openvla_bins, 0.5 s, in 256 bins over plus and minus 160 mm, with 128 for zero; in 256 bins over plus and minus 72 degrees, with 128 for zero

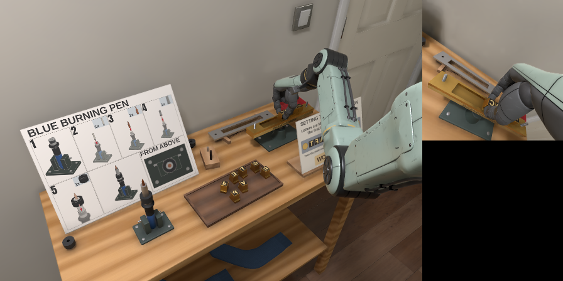R 241 -95 1059, 1 75 66, -47 -58 66, 4, tips 20 40 148, 22 73 150, 8 54 76, -14 51 67. Base. Camera 1532, -2 -77 -63

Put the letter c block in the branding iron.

128 128 128 128 128 128 21 126 113 132 127 143 132 128 128 128 128 128 128 128 128 128
